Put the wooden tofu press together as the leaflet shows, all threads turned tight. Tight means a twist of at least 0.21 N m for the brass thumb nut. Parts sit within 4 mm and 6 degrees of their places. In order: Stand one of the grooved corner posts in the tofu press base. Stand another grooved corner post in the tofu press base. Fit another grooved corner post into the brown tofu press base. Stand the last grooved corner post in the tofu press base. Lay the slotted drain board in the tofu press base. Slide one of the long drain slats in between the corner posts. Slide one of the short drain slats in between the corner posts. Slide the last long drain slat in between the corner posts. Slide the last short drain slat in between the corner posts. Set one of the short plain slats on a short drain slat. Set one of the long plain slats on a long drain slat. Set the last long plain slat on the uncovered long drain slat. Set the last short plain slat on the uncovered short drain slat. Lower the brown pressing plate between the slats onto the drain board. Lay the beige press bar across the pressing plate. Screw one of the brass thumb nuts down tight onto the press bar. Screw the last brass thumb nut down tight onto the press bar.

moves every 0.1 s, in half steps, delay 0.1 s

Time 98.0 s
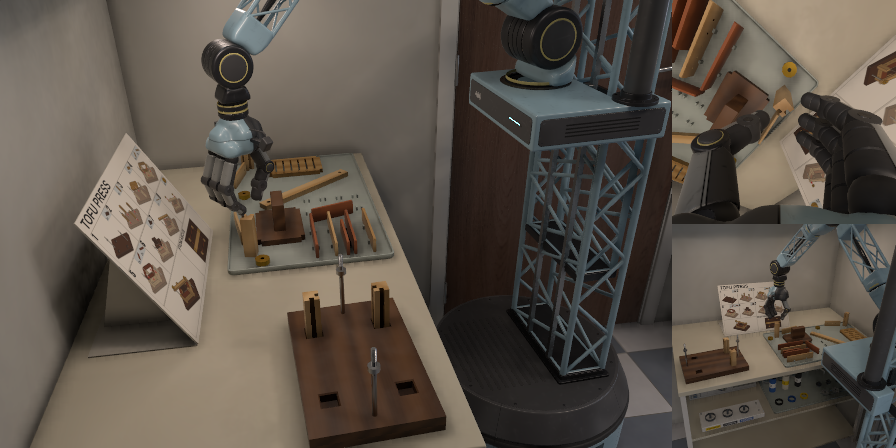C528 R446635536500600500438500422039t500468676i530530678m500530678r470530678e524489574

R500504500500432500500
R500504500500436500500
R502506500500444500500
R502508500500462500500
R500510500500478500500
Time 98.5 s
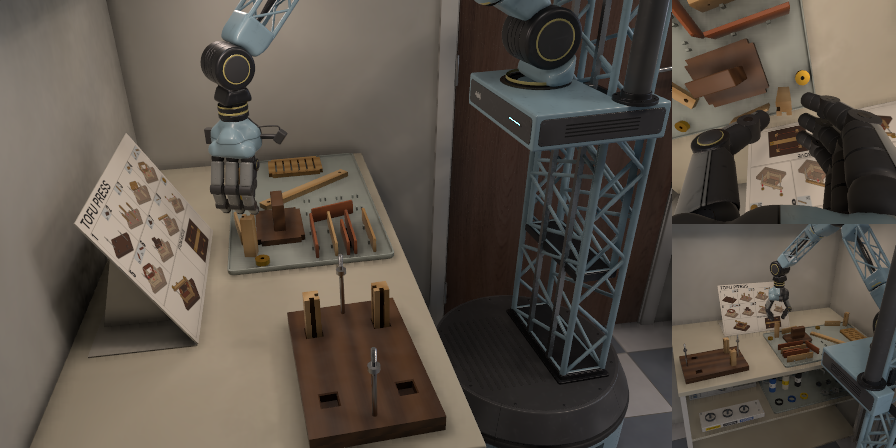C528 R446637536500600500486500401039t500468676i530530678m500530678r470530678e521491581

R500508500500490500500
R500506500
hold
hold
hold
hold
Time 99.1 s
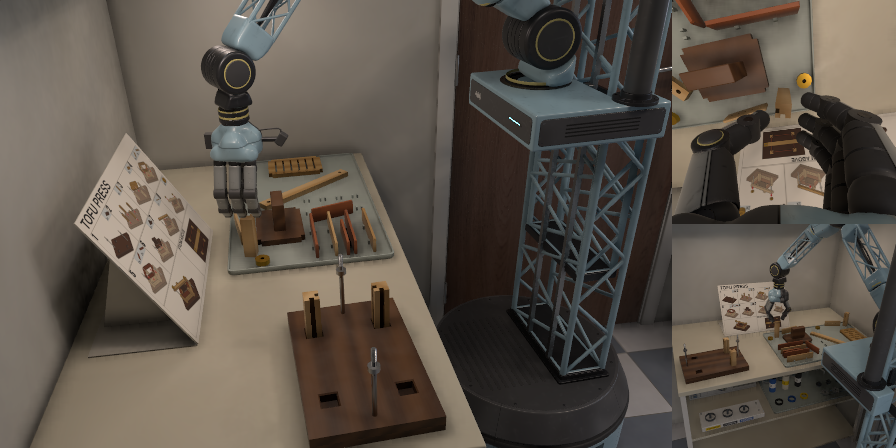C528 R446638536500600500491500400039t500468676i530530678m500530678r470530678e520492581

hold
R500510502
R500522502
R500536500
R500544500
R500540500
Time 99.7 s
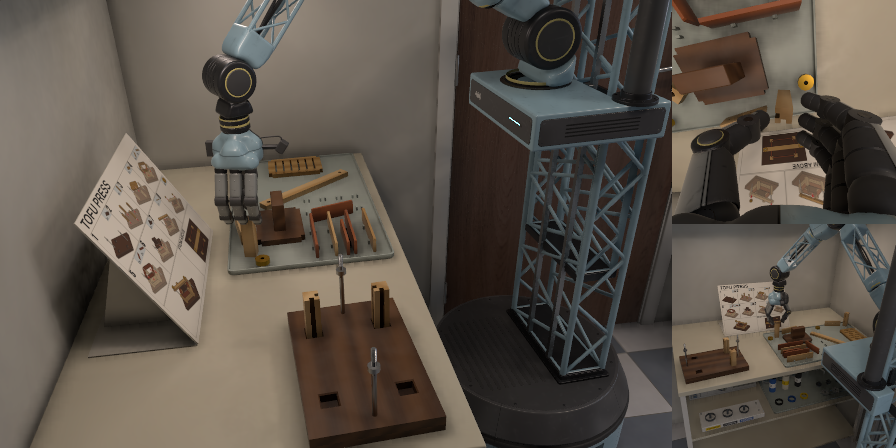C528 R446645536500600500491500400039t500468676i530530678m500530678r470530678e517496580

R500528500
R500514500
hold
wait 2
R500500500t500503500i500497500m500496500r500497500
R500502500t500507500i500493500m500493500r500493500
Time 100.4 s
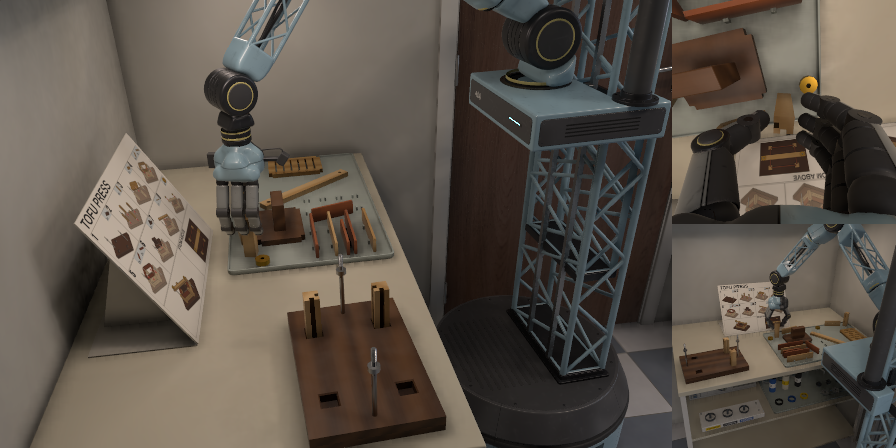C528 R446649536500600500491500400038t500468676i530530678m500530678r470530678e516498579

Rt500510500i500490500m500490500r500490500
Rt500505500i500495500m500495500r500495500
Rt500505500i500495500m500495500r500495500
Rt500501500i500500499m500499500r500500499
Rt500503499i500499500m500498499r500499500
hold
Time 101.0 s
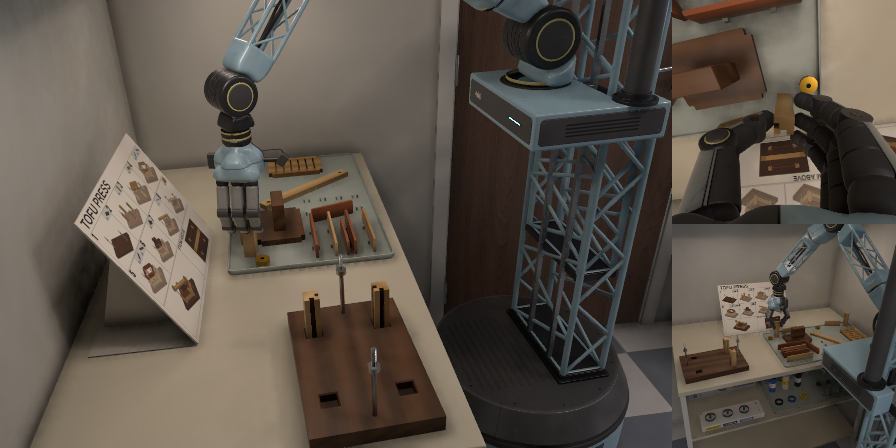C528 R446649536500600500491500400024t500476676i530521678m500522679r470521678e516498579

Rt500504499i500498500m500496499r500498500
hold
hold
R500488500m500495499
R501474496500502500500
R506460481500506500500
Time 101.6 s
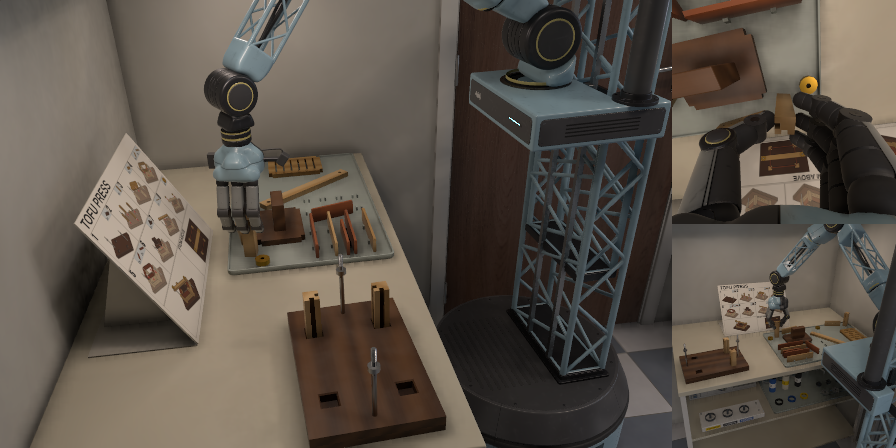C528 R446648536500600500491500400022t500477676i530520678m500522679r470520678e517497579

R512454462500512500500
R521462431500522500500
R527472405500532500500
R530484392500534498500
R532490390500534498500
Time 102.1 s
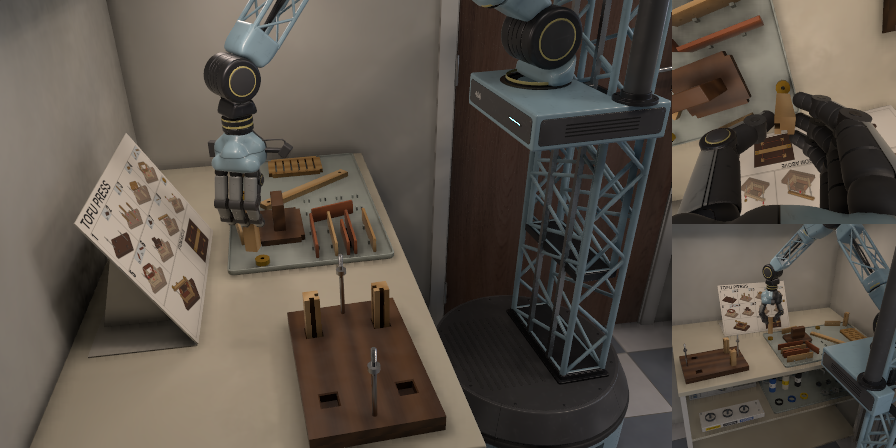C528 R450638519500600500472500404022t500477676i530520678m500522679r470520678e523493567

R533496393500536500500
R534498391500536500500
R532498388500534500500
R533498393500534502500
R535498393500534502500
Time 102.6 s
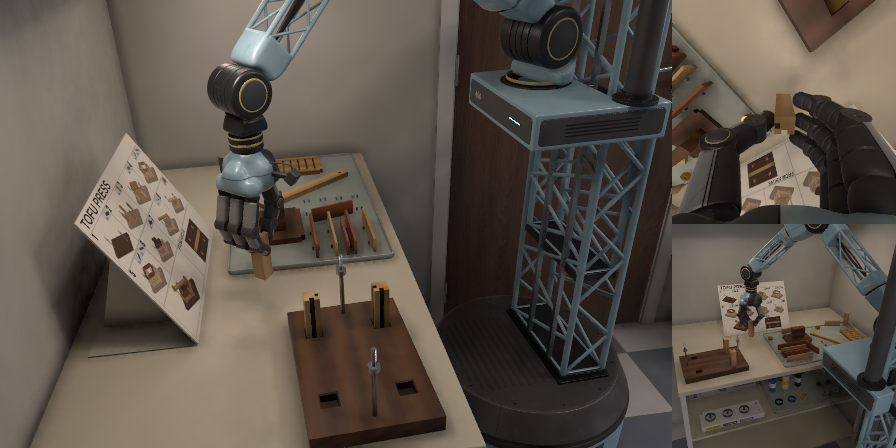C528 R459637490500600501443501418022t500477676i530520678m500522679r470520678e529497547

R536498391498534500500
R536500391498534500500
R539502394500534500500
R544500393500532502500
R543502395500532502500
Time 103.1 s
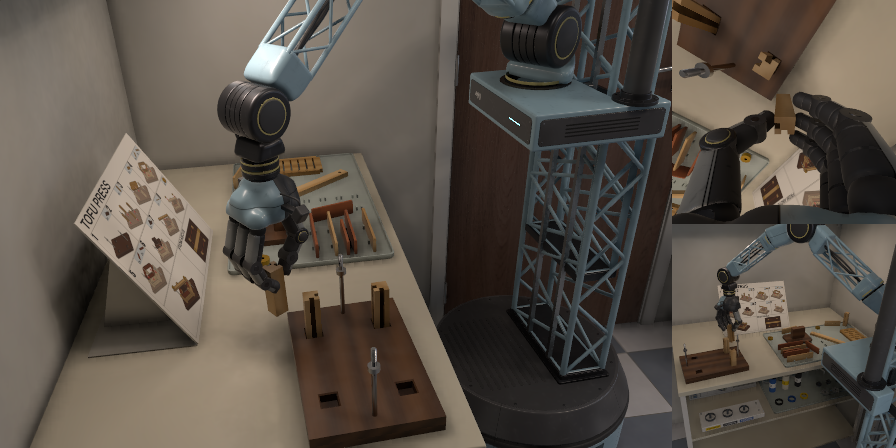C528 R469637461500600501420501441022t500477676i530520678m500522679r470520678e537505529

R547502398498532500500
R549504398498532500500
R551504398500532502500
R550508400500532502500
R548510410498528500500
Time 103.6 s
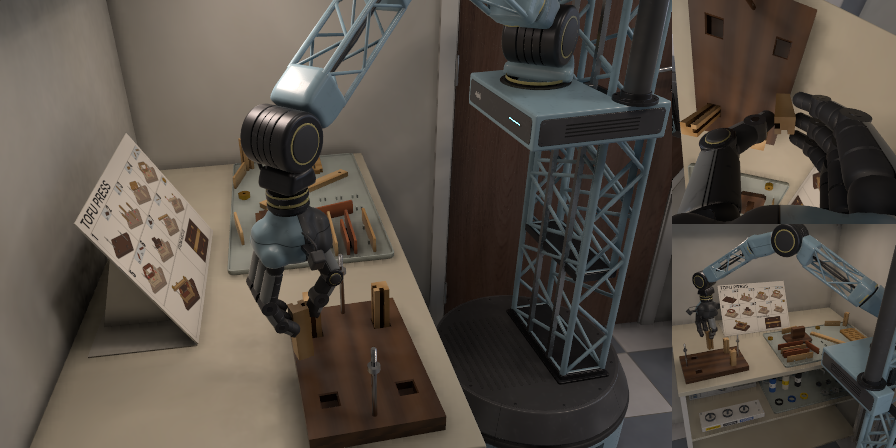C528 R482638433500600501406500467022t500477676i530520678m500522679r470520678e546516512

R540512427498524500500
R527510453500516500500
R516510473500508500500
R504506489
R500504498
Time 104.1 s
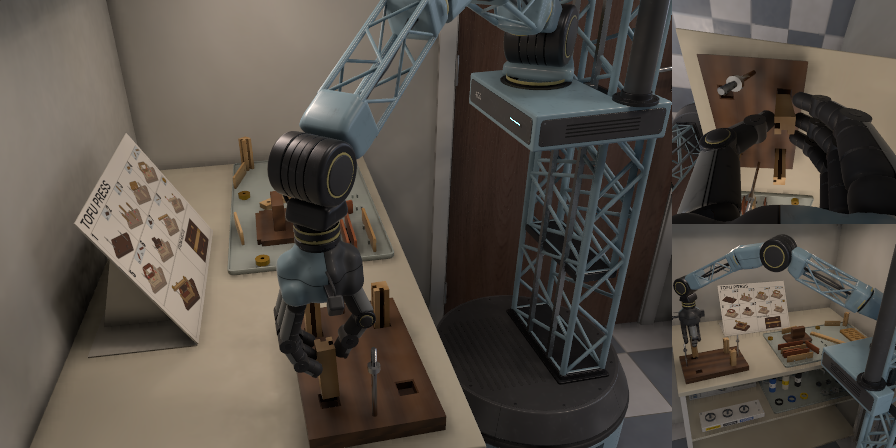C528 R490641419500600501402500483022t500477676i530520678m500522679r470520678e550524504

hold
hold
R500500502
hold
R500500500
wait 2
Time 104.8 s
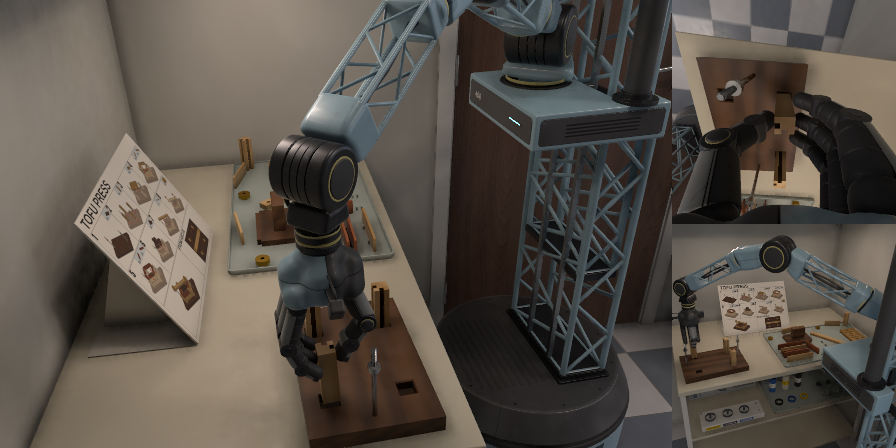C528 R490642419500600500402500483022t500477676i530520678m500522679r470520678e550524504

R502504502499504504500
R502508502497506505500
R502512500497504505500
R500514500
R500516500
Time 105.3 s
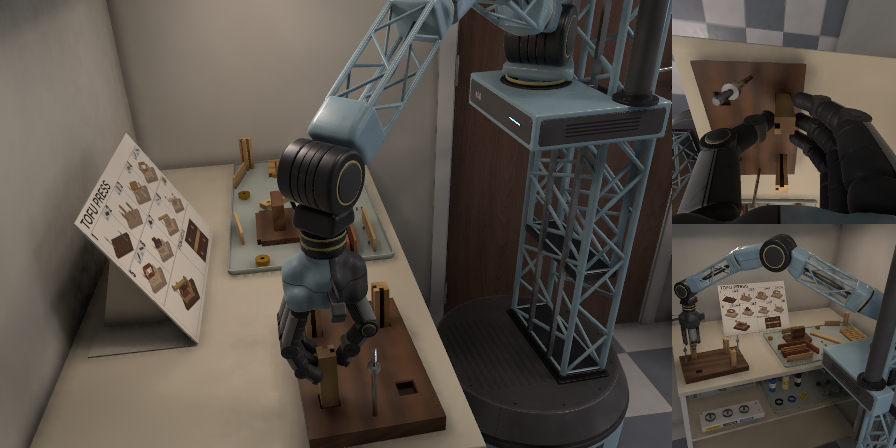C528 R490645419497600499401497485022t500477676i530520678m500522679r470520678e552523504

R500516500
R500514502
R500512502
R500506500
hold
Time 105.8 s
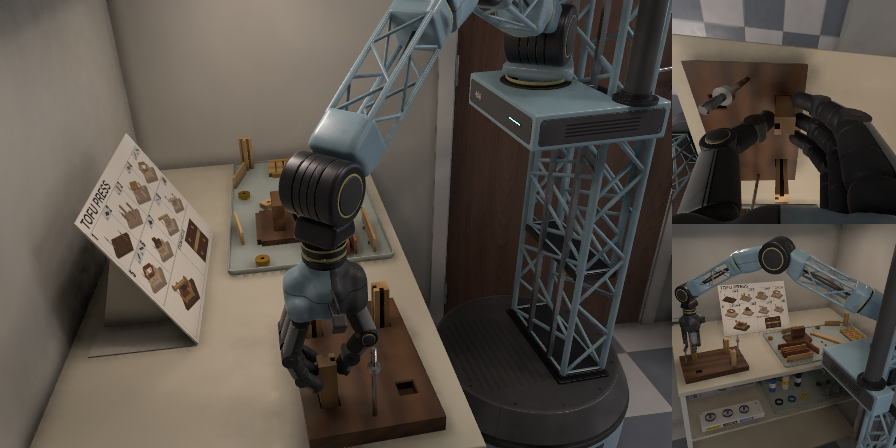C528 R490648419497600499401497485022t500477676i530520678m500522679r470520678e551525503

hold
Rt500502500m500496499
R502498502t500501500m500499500
Rt500499500m500501500
R500500500i500501500r500501500
Rt500499500i500502500m500501500r500502500
Rt500498500m500501500
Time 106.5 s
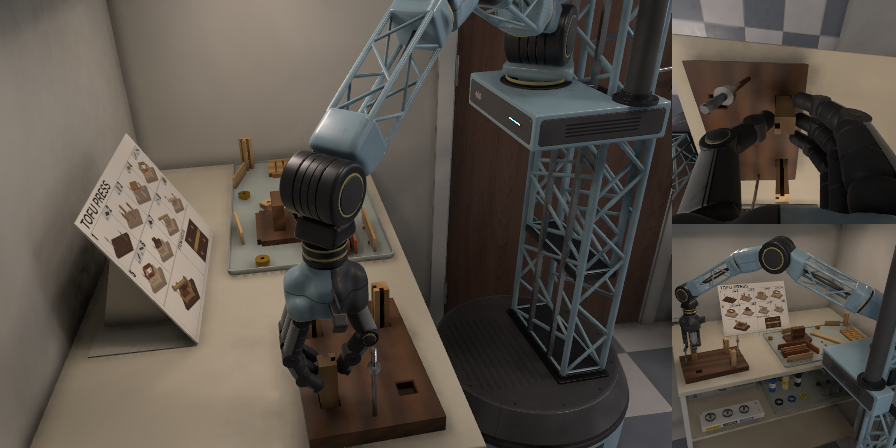C528 R490648419497600499401497485025t500476676i530520678m500523679r470520678e551525503

Rt500496500i500504500m500503500r500504500
Rt500493500i500507500m500506500r500507500
Rt500493500i500508500m500506499r500508500
hold
hold
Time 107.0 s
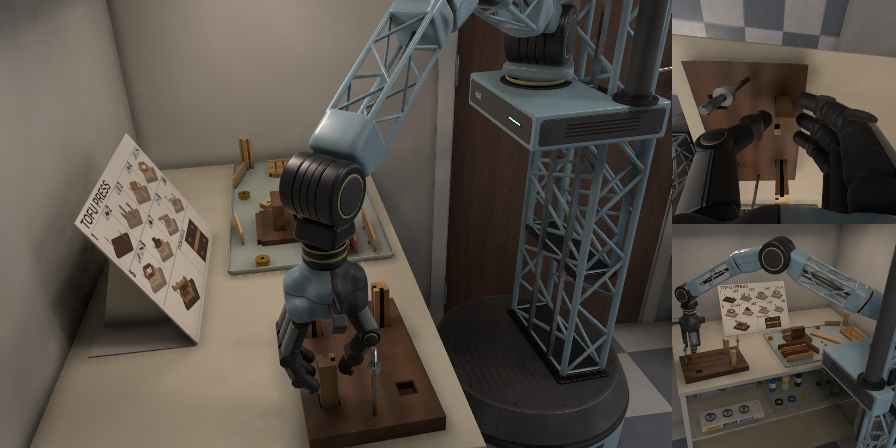C528 R490648419497600499401497485036t500469676i530528678m500529678r470528678e551525503

R500486500
R499472504
R496454518500498500500
R492444535
R482442564502496500500
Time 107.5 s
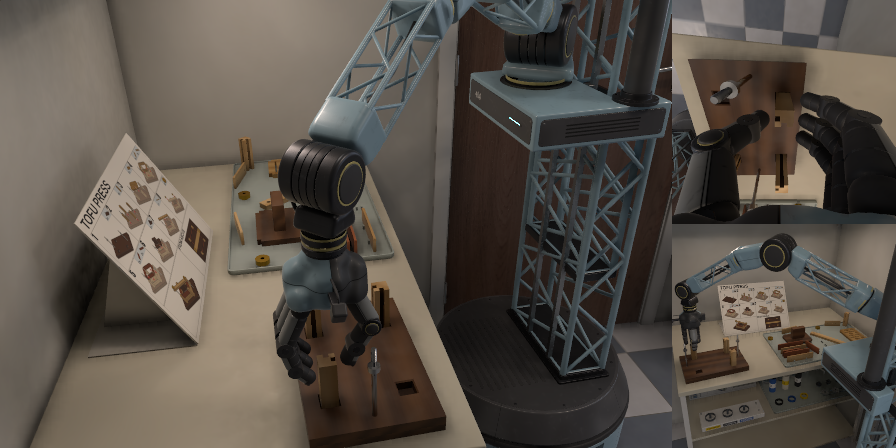C528 R489641421497600499401497485039t500468676i530530678m500530678r470530678e552518507

R477454589502494500500
R471470604502492498500
R470480610502492498500
R470488610504492499500
R472492611504492501500
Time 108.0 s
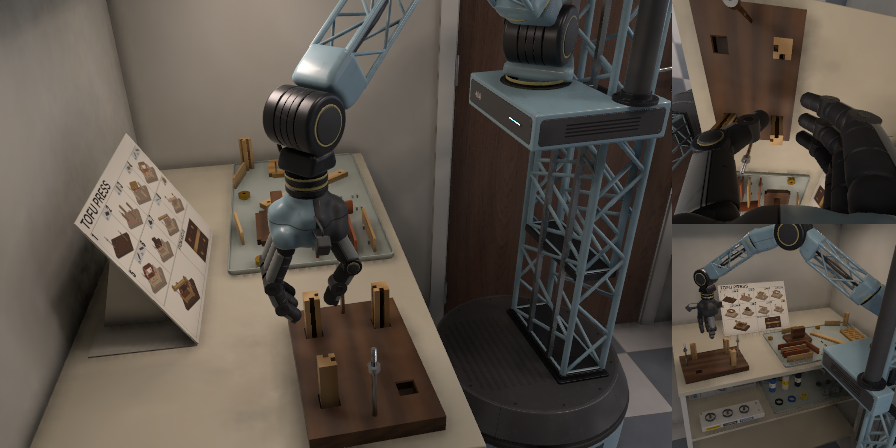C528 R482632446497600500402497479040t500468676i530530678m500530678r470530678e549500522

R470496610504494501500
R470496610504494499500
R472496611504492499500
R472498611504492501500
R472498613504492501500
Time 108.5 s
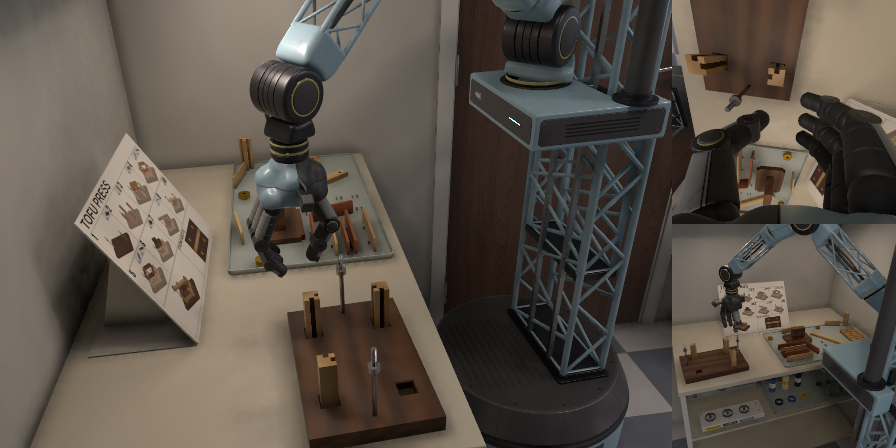C528 R475631475496600502404497472040t500468676i530530678m500530678r470530678e546490536

R472500611506492499500
R472500611506494499500
R472500611504494501500
R470498610504492501500
R472500611504492501500
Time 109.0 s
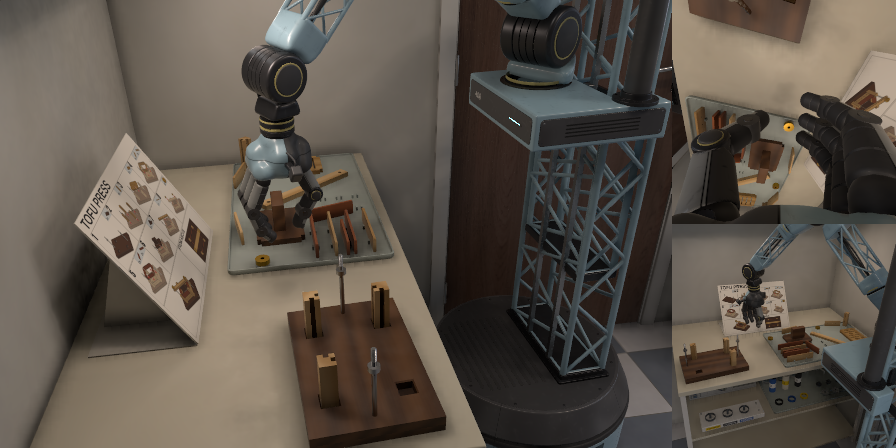C528 R467631505495600505406497465040t500468676i530530678m500530678r470530678e542483550

R472502611504492501500
R472502611504492501500
R472502611504492501500
R472502611504494501500
R472500611504494501500
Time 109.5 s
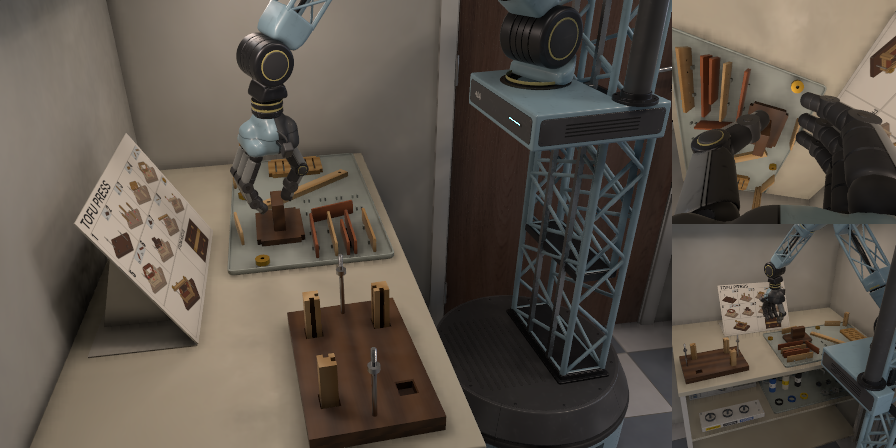C528 R460631535494600508409498458040t500468676i530530678m500530678r470530678e538480564

R472502611506492501500
R472502611506492501500
R474504609504492501500
R472502611504492501500
R472502611504494501500
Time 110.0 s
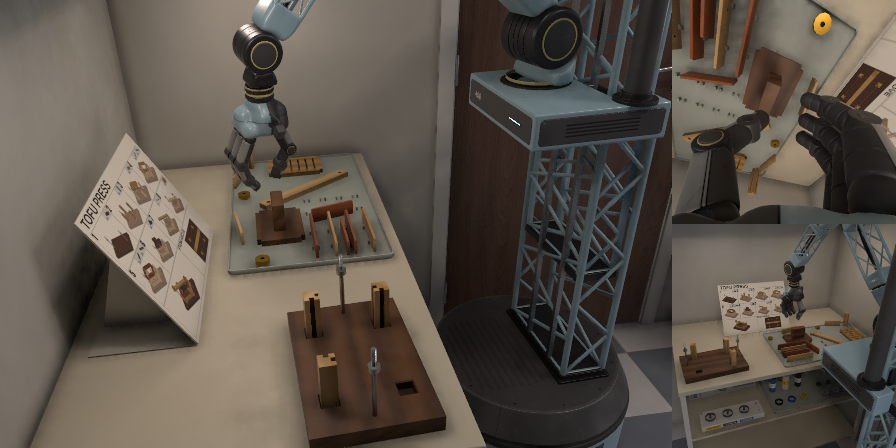C528 R453632564493599511413499451040t500468676i530530678m500530678r470530678e534479577

R472502611504494501500
R472504611503492503500
R472504611503492503500
R474504611504492501500
R472504611504492501500
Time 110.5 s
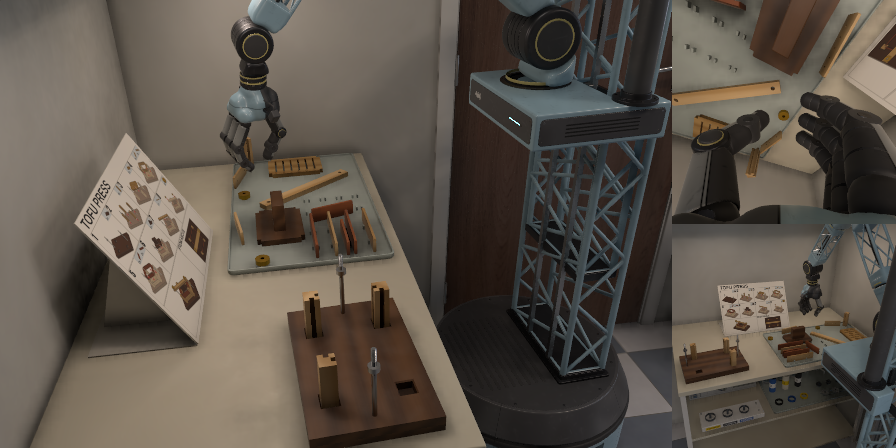C528 R445633594491599513416499445040t500468676i530530678m500530678r470530678e530480592

R472504611503494503500
R472502611503494503500
R472502611503492503500
R474506611503492503500
R472506611502492502500
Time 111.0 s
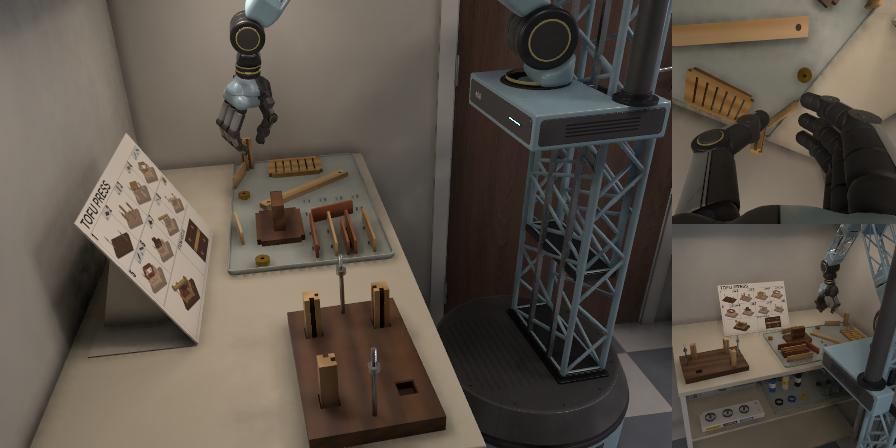C528 R438634624489598515420500440040t500468676i530530678m500530678r470530678e526484607

R472506609502492500500
R474506609502494500500
R477508599502494502500
R480508582502494502500
R486510554
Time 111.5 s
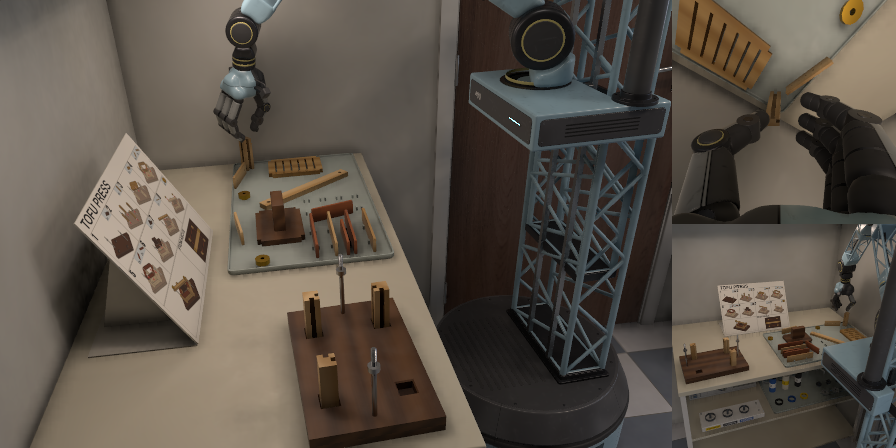C528 R431636651487598515424500435040t500468676i530530678m500530678r470530678e523490624

R491508531502498502500
R497506514
hold
hold
R500500500
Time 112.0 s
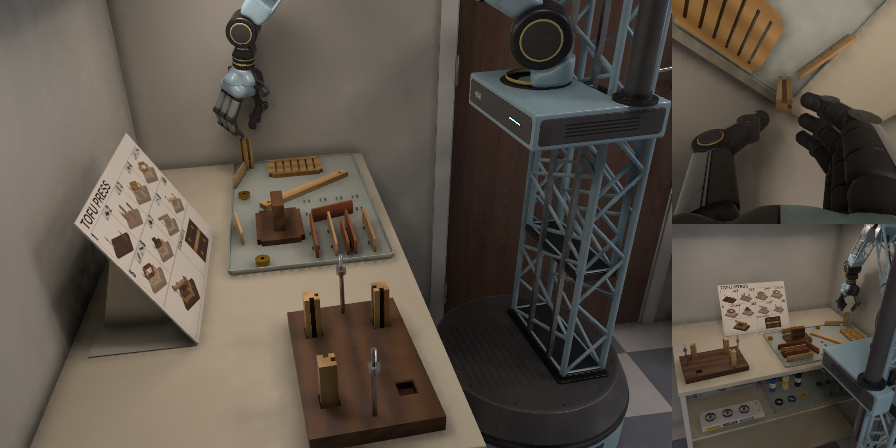C528 R429638658486598515425500433040t500468676i530530678m500530678r470530678e522492627

hold
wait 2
R500512500500498500500
R500524500
R500538500
R500546498
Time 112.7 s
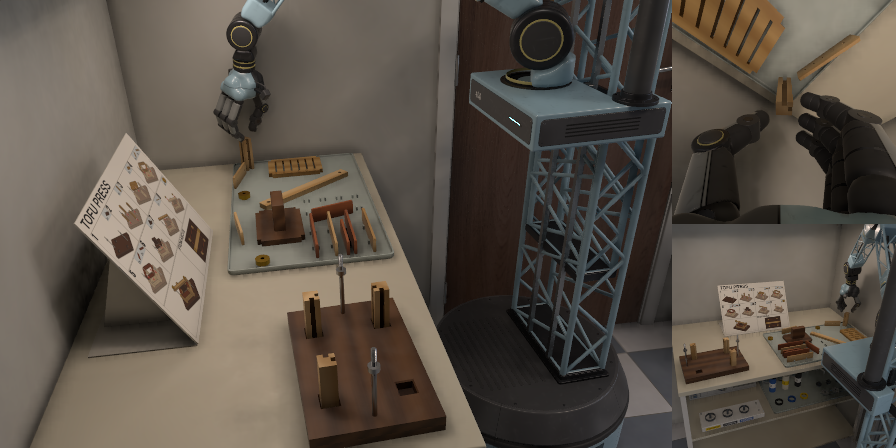C528 R429641658486598515426500433040t500468676i530530678m500530678r470530678e520494627

R500542498500498500500
R500530500
R500514500
R500504500
hold
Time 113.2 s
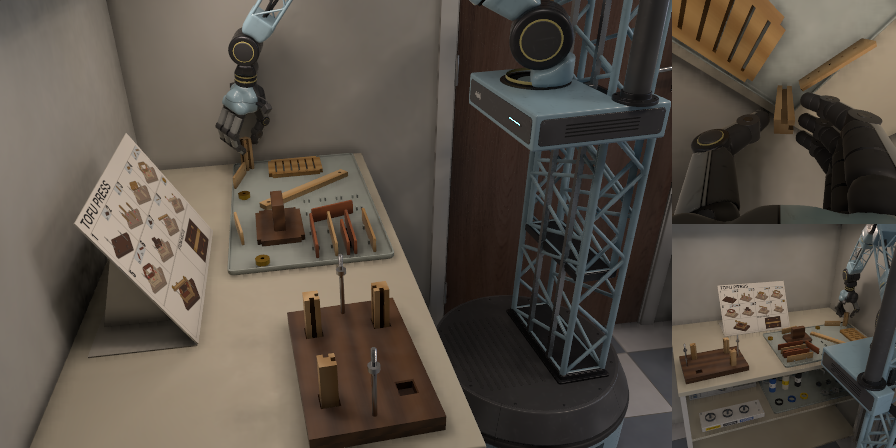C528 R429649658486598515426500432040t500468676i530530678m500530678r470530678e517498628

hold
R500500500t500504500i500497500m500497500r500497500
R500502500t500508500i500494500m500493500r500494500
Rt500511500i500491500m500490500r500491500
Rt500505500i500496500m500495500r500496500
Rt500505500i500496500m500495500r500496500
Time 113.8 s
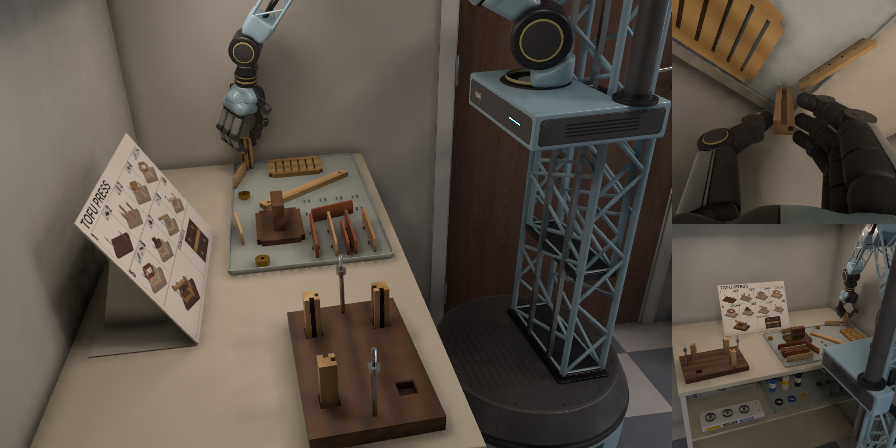C528 R429649658486598515426500432024t500476676i530523678m500523678r470523678e517498628

Rt500502499i500501500m500499499r500501500
Rt500503499i500499500m500498499r500499500
hold
Rt500503499m500497500
hold
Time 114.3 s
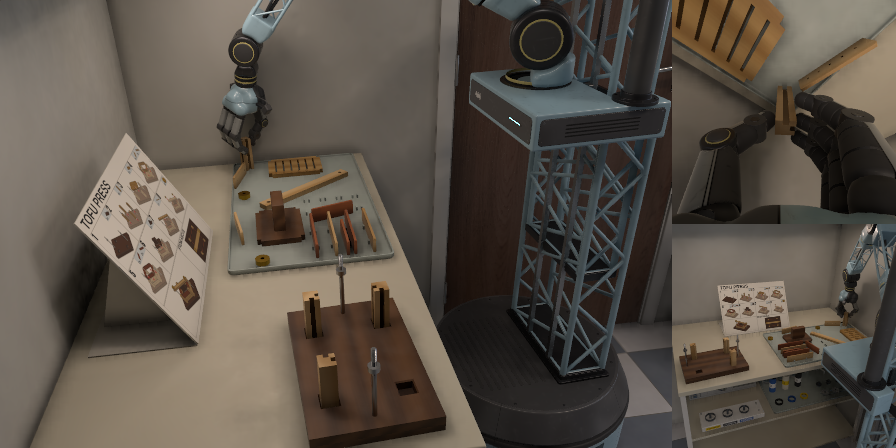C528 R429649658486598515426500432023t500477676i530522678m500523678r470522678e517498628

hold
R500490500m500497499
R505478497500502500500
R515462487500506500500
R531456472500508500500
